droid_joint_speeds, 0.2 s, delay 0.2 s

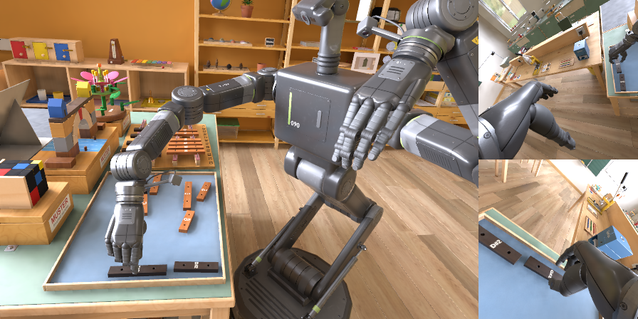R joints 91 7 -103 43 114 -42 -30, 667 7 44, 0 0 -100, 56 83 0, 17, tips 15 25 125, 15 69 126, 7 43 74, -10 40 66, -22 39 60. L joints 97 65 -37 112 83 -113 39, 416 343 402, 0 0 -100, -100 0 0, 96, tips 15 12 123, 21 -106 124, 4 -106 125, -13 -107 122, -28 -104 102. Torso joints 215. Base. Camera 862 548 586, -60 -67 -44, -76 65 7

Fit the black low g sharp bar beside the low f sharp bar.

[-0.13, -0.04, 0.04, -0.10, -0.03, 0.05, -0.08, 0.82, 0.000, 0.000, 0.000, 0.000, 0.000, 0.000, 0.000, 0.000, 0.000, 0.000, 0.000, 0.000, 0.000, 0.000, 0.000, 0.00, 0.00, 0.00, 0.00, 0.00, 0.00, 0.00, 0.00, 0.000, 0.000, 0.000, 0.000, 0.000, 0.000, 0.000, 0.000, 0.000, 0.000, 0.000, 0.000, 0.000, 0.000, 0.000, 0.000, 0.000, 0.000, 0.00]
